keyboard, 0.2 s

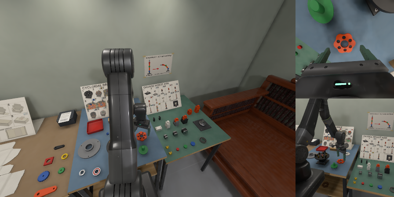R -45 692 539, -1 100 0, -95 -1 30, 98. Base. Camera 740, 0 58 81, 100 0 0

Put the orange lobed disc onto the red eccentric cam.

> f6 w1
